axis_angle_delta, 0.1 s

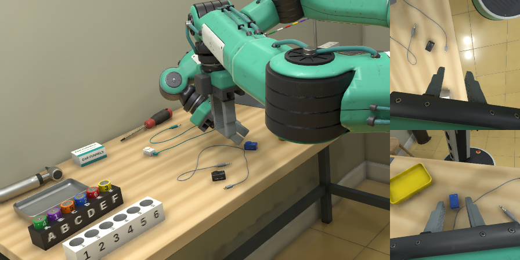R 532 -338 38, -71 29 -64, 38 92 -1, 38. L 571 -117 155, 1 0 -100, -40 92 -1, 38. Camera 588 832 531, 4 -93 -37, -99 1 -14

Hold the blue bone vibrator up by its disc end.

right position: 0.0 0.0 0.0
left position: 0.0 0.0 0.1
